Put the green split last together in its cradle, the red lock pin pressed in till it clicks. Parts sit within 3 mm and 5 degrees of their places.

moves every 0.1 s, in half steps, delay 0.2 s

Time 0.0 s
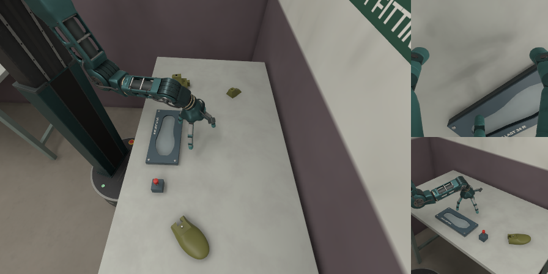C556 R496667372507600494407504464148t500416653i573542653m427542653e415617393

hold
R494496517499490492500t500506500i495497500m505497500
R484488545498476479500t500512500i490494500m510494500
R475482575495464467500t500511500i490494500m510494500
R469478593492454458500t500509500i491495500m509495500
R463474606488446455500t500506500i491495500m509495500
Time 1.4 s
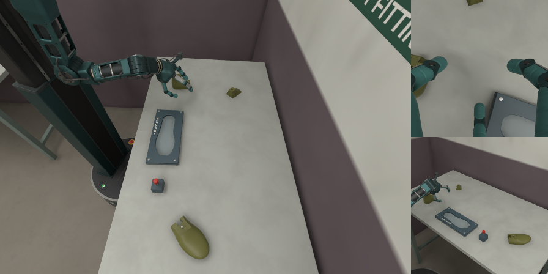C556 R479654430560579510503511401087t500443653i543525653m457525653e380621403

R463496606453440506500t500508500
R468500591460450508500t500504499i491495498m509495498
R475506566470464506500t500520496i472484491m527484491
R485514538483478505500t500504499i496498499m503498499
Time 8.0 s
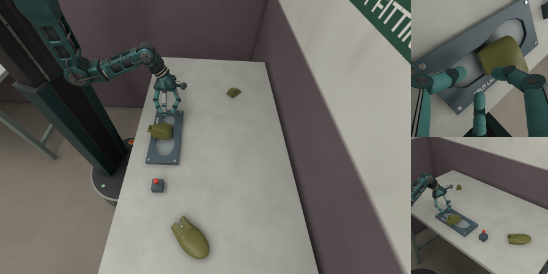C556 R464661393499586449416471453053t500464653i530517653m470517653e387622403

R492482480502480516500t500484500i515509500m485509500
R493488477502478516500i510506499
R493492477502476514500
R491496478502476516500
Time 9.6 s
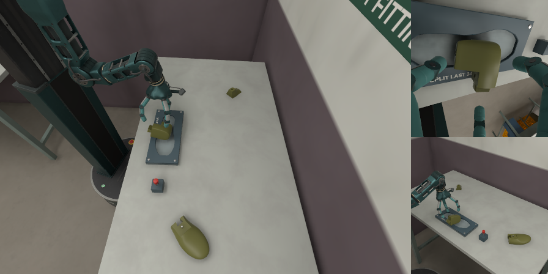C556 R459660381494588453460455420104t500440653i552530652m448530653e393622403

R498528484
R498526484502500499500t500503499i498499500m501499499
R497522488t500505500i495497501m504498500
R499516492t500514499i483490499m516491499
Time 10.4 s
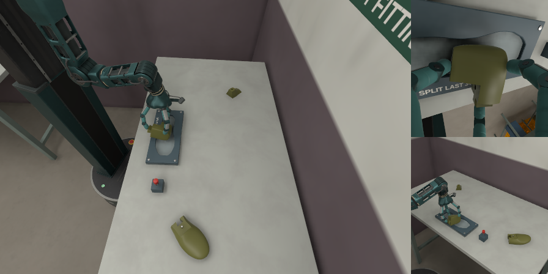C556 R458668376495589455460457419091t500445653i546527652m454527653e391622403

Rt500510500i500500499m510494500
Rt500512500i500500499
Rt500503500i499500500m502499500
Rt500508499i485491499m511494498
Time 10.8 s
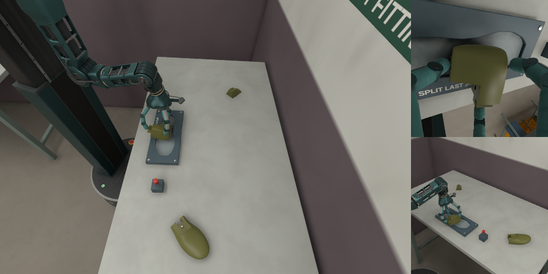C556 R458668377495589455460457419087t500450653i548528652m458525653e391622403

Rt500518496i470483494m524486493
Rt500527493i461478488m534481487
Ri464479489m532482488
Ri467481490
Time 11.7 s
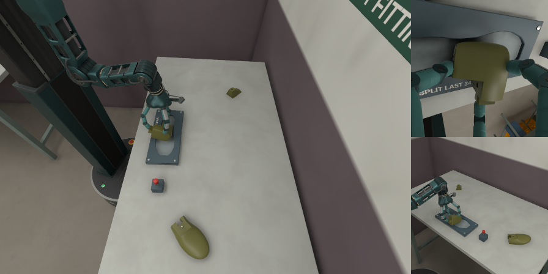C556 R458668376496589454460456420078t500452652i543525652m462522652e391622403

hold
Rt500523495i472483492m525485492
Rt500510499i488493499m511493498
Rt500499500i501500500m499500500
Rt500499500
Rt500498500i502501500m499501500
Rt500498500i502501500m499501500
Rt500496500i504502500m496502500
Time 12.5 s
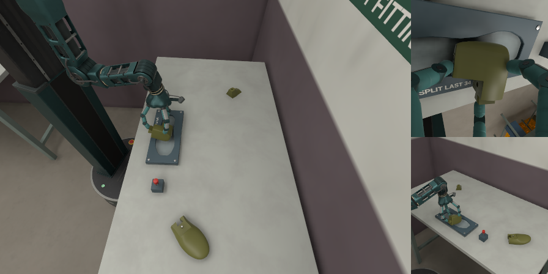C556 R458668377496589454460456420082t500450652i545526652m460523652e391622403

Rt500491500i509505500m488507500
R502500499i510506500m487508500
Rt500494500i505503500m492505500
Ri500500501
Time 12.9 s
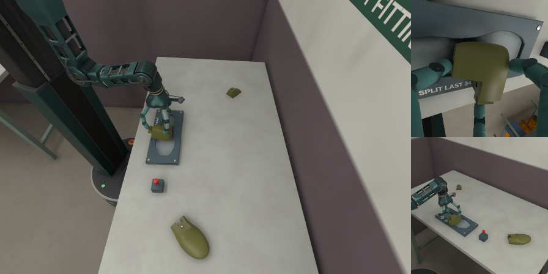C556 R458668376495589454460456420096t500444652i550529652m453527652e391622403

Ri498499500
hold
R501502497505504502500
R500504496513510505500
R502504495515514505500
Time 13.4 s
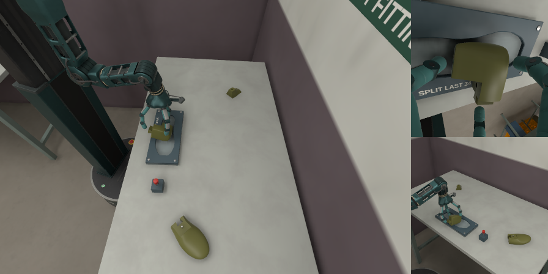C556 R458668376494589456459457419105t500440652i552530652m447530652e392622403

R502504495513514505500
R503502497508508503500
hold
R500498500502500499500
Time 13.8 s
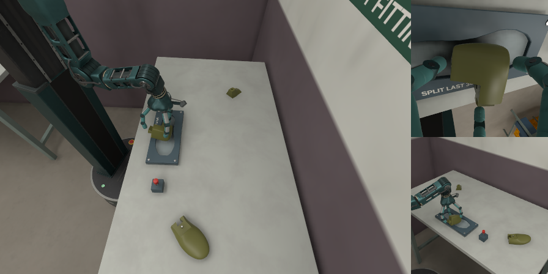C556 R458669376487593465454463420105t500440652i552530652m447530652e396622402

hold
R500500500
Rt500501500i498499500m502499500
Rt500507500i493496500m507496500
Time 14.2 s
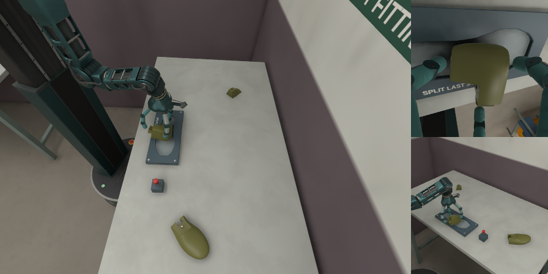C556 R459669376488593466453464419103t500440652i552530652m448530652e396622401

Rt500511500i489494500m511494500
Rt500510500i489494500m511494500
Rt500507500i489494500m511494500
Rt500493500i501500500m510494500
Rt500508499i489494499m510494499
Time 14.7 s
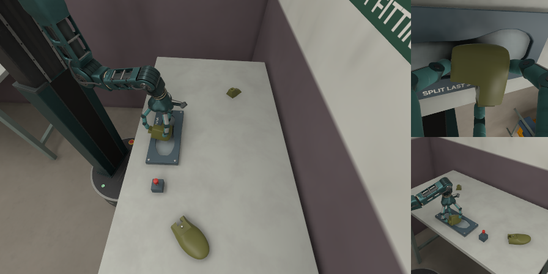C556 R458669376488593466453464419085t500448653i544525652m458524652e396622401

Rt500521496i476486494m521488494
Rt500532493i464479487m531482487
Rt500531493m531482487
Rm530483488
Rm529483489
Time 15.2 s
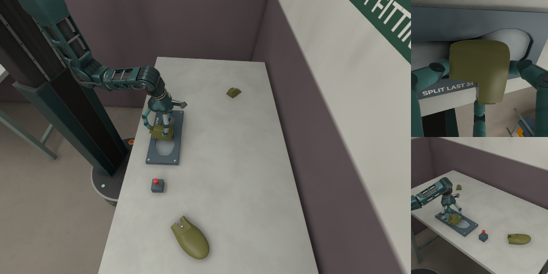C556 R458669376488593466453464419078t500448652i541524652m464521651e396622401

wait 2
R500494500
R500486500
R500480500
R500476500
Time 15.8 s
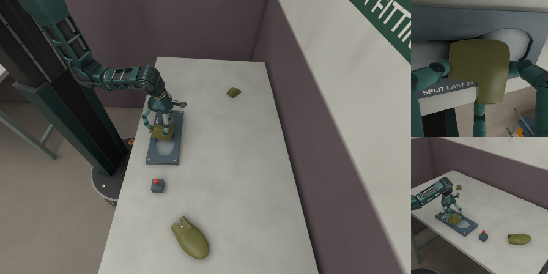C556 R458667376488593466453464419077t500448652i541524652m464521651e396622401

R501466502
R503458501500502500500
R518466501510508492500
R538480504524516484500
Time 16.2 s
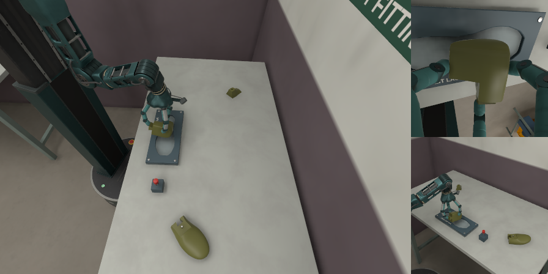C556 R459660376488594467452465419077t500448652i541524652m464521651e398621401

R555492503532522478500
R559498502533524476500
R561498501535524475500
R558494500535526475500
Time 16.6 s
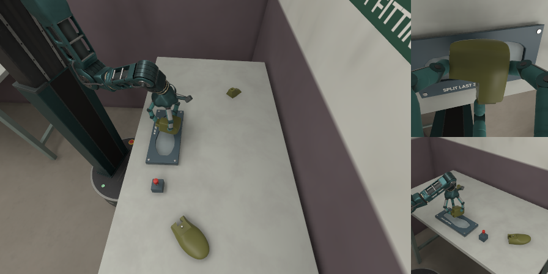C556 R470658377499599488437490423077t500448652i541524652m464521651e403621397

R554496500532526474500
R550502501532524472500
R545506503531524470500
R539508506531524470500
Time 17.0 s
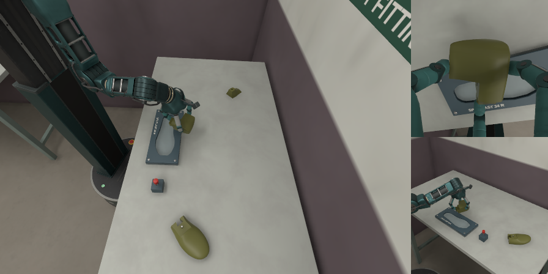C556 R483658378518598513425522438077t500448652i541524652m464521651e404620394

R535508505532526472500
R530508505532526472500
R529508503532524472500i467479488m528483489
R528508504532524472500i467479488m528483489
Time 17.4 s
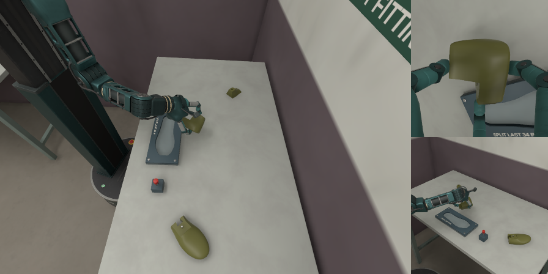C556 R493660380545584531424554465077t500448652i541524652m464521651e401621395

R528510504534524473500i467479488m528483489
R526510505533522476500i467479488m528483489
R520512502527516480500i467479488m528483489
R513518501518510486500i467479488m528483489
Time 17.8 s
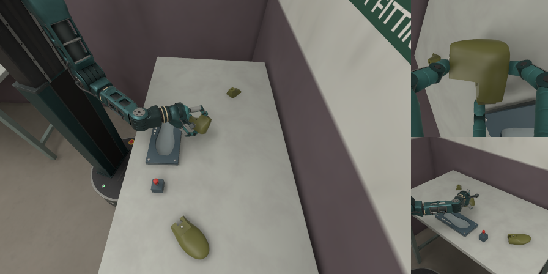C556 R499662381565564540432573494077t500448652i541524652m464521651e399621396

R507518501510506492500i467479488m528483489
R503514501i467479488m528483489
R500508500i467479488m528483489
Ri467479488m528483489
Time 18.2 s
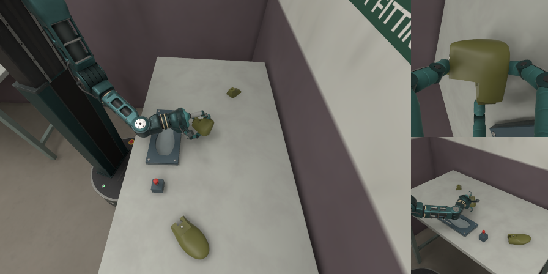C556 R501665381570558542436577501077t500448652i541524652m464521651e401621395

Ri467479487m528483489
Ri467479487m528483489
Ri467479487m528483489
R498502501i467479488m528483489
R498506501i467479488m528483489
R500510500502500499500i467479488m528483489
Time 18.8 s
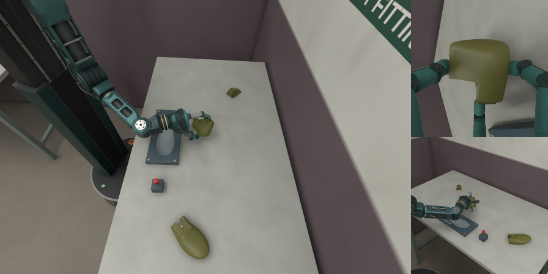C556 R501666381570558542436577501077t500448652i541524652m464521651e401621394

R500508500i467479487m527483489
R499510498501500497500i467479487m527483489
R499510498i468478487m527483489
R498510501i468478488m527483489
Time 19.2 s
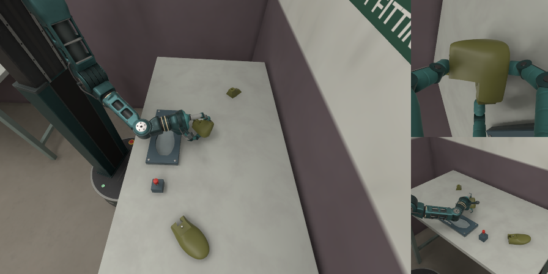C556 R501668381570558542436577501077t500448652i541524652m464521651e402620393

R498508501i468478488m527483489
R500508500i468478487m527483489
R499508498501500497500i468478487m527483489
R499506498i468478488m527483490
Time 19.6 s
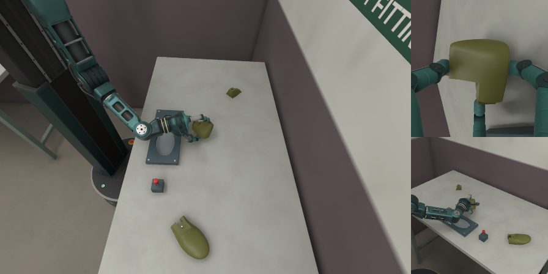C556 R501670381571557542437577502077t500448652i541524652m464521651e403620393

Ri468478488m527483490
Ri468478488m527483490
Ri468478488m527483490
R500504500t500526495i472481491m524485492
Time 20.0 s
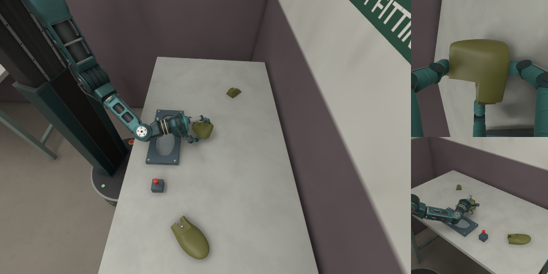C556 R500671380571556543438578502077t500448652i541524652m464521651e404620392

R500502500t500511499i488492498m510493498
Rt500499500i500500501m500500501
R501500502t500499500i501500500m499500500
R501498502t500499500i501501500m499501500
R500498500t500499500i501501499m498501499
R499498498t500496500i503502500m496503500
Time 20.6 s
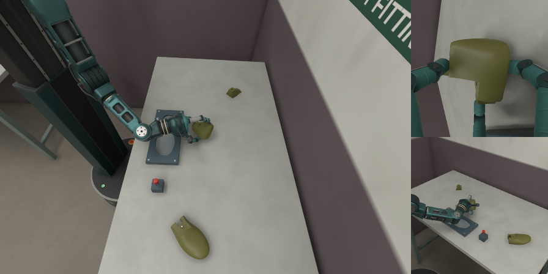C556 R500671381571556543437578502082t500445652i544525652m463521652e403620392

R496496495t500492500i508505500m488507500
R493498494t500494500i509505500m488507501
R491500493t500498500i507504500
R491500493t500503500
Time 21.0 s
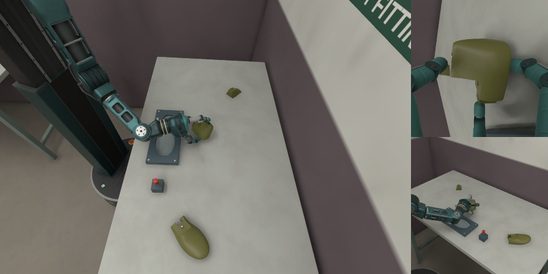C556 R499670380571556543438578502100t500438652i550529652m452528652e403620392

R491500493i504502500
R490500491
R490500491
R490498491
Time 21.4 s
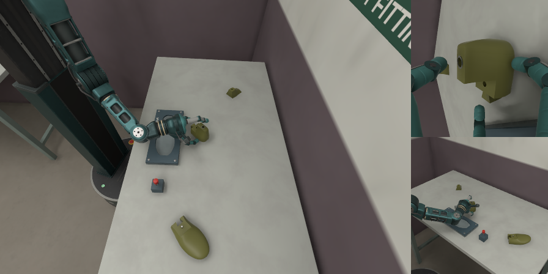C556 R498670378571556543438578502101t500441652i551530653m450529653e402620392

R487494490
R487488488
R487476488i498499500
R489466489i497498500
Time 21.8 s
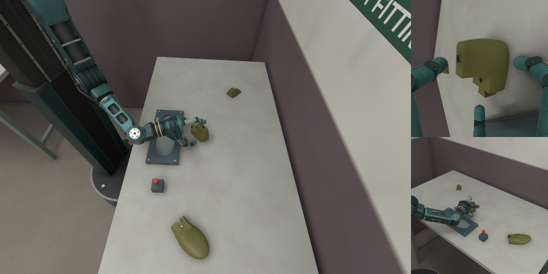C556 R495669376571556543437578502103t500442652i554531652m450529653e400620393

R491464493
R493468494
R497480497
hold
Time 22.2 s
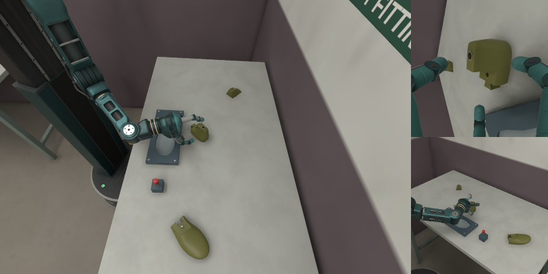C556 R493661374571556543437578502100t500442652i551530652m450529653e398621395

R500500500
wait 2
R500490500
R500478500i498499500m501499500
R500468500t500506500i494496500m506496500
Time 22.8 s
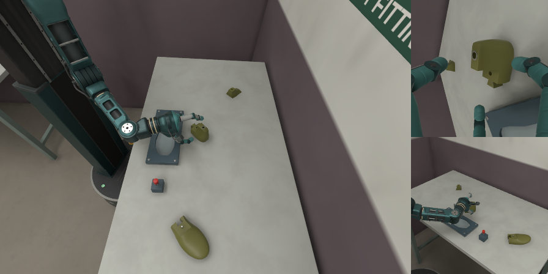C556 R492660374571556543437578502100t500442652i551529652m450529653e397621395

R500460500t500511500i489494500m510494500
R500456500487494499500i489494500m510494500
R500456500469486493500t500511500i490494500m510494500
R498472501451476490500t500511500i490494500m510494500
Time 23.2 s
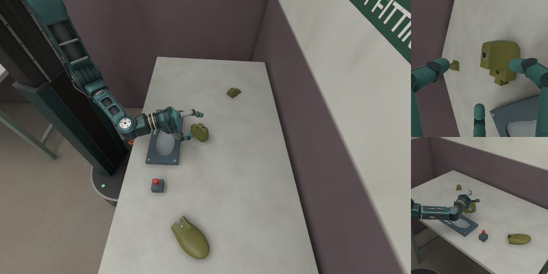C556 R492652373571558541438578498081t500451652i542524652m458524653e396621396

R498492501435468490500t500511500i490494500m510494500
R500506500432464491500t500501500i498499500m502499500
R500512500432462493500t500509498i488493497m513493497
R498514501431458496500t500504500i497498500m503498500
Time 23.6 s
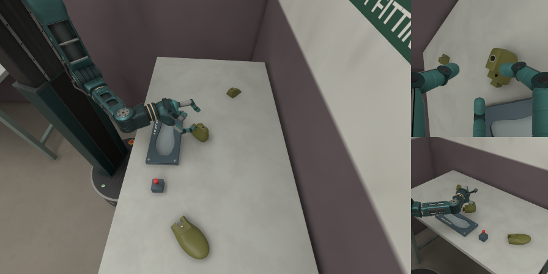C556 R492648373568567530447573457059t500462652i533519653m468519653e398621395

R498512501432456498500
R498512501435456499500t500504500i495497499m505497499
R498512501436454498500t500501500i501501500m499501500
R498510501436452498500
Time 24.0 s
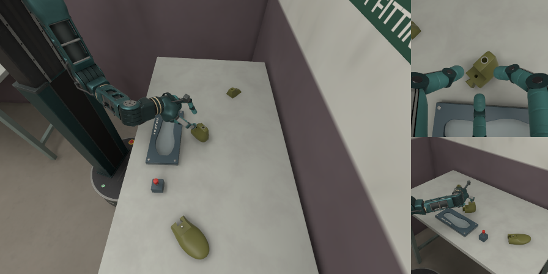C556 R492652373563576513471539413049t500466652i528516652m472516652e401621393

R500508500437452500500i503502501
R498506501439450499500
R497504499439448499500
R500502500439448499500
